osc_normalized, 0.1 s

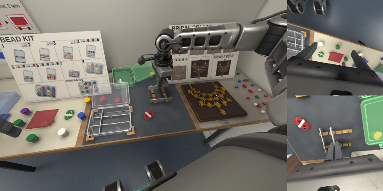R 435 -250 74, 0 0 -100, 99 -15 0, 2. L 350 283 172, 0 0 -100, 19 98 0, 110. Base. Head -23 49. Camera 112 -31 433, 61 -26 -75, -39 -92 0

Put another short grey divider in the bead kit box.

[-0.018, 0.072, 0.029, -0.005, 0.001, 0.116, 1.00, 0.000, 0.000, 0.000, 0.000, 0.000, 0.000, -1.00, 0.000, 0.000, 0.000, 0.000, 0.000]
